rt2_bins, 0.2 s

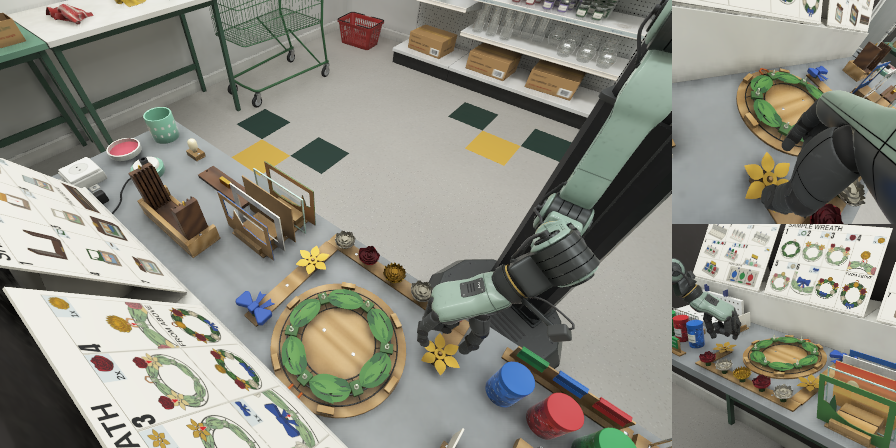R 617 117 66, 14 16 -98, 74 -67 0, 34, tips 19 19 149, 19 93 150, 8 53 90, -14 48 80. Camera 933 227 711, -34 -56 -76, -86 52 1

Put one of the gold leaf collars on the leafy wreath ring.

0 128 128 123 128 128 128 180 128 128 128 128 128 128 128 128 128 128 128 128
